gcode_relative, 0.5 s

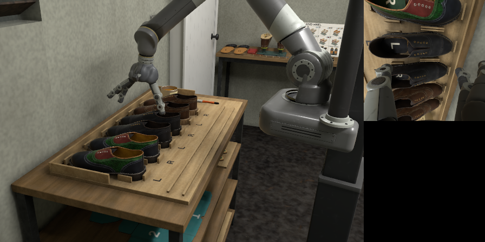R 671 85 159, 14 3 -99, 97 20 14, 152, tips 0 -93 176, 30 125 157, 0 91 178, -30 125 157. Base. Camera -135 1151 641, 46 -80 -39, -86 -50 2

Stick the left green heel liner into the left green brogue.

G91 G1 X-15.7 Y36.9 Z-35.9
